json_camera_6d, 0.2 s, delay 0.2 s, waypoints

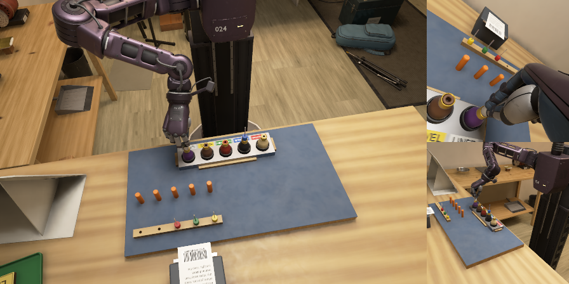R -77 2 751, 6 62 78, -18 78 -60, 0, tips 12 34 105, 20 40 105, 6 42 104, -8 34 54, -18 32 49. Base. Camera 719, -6 -59 -81
{"arm": {"position": [-0.077, 0.002, 0.751], "rotation": [0.983, 0.101, -0.155, -0.175, 0.778, -0.603], "gripper": 0.000, "thumb": [0.012, 0.034, 0.105], "index": [0.020, 0.040, 0.105], "middle": [0.006, 0.042, 0.104], "ring": [-0.008, 0.034, 0.054], "little": [-0.018, 0.032, 0.049]}, "base": [0.000, 0.000, 0.000]}

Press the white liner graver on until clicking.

{"arm": {"position": [-0.078, 0.005, 0.758], "rotation": [0.980, 0.120, -0.157, -0.190, 0.788, -0.585], "gripper": 0.000, "thumb": [0.013, 0.035, 0.105], "index": [0.020, 0.040, 0.105], "middle": [0.006, 0.043, 0.105], "ring": [-0.008, 0.034, 0.055], "little": [-0.018, 0.032, 0.050]}, "base": [0.000, 0.000, 0.000]}
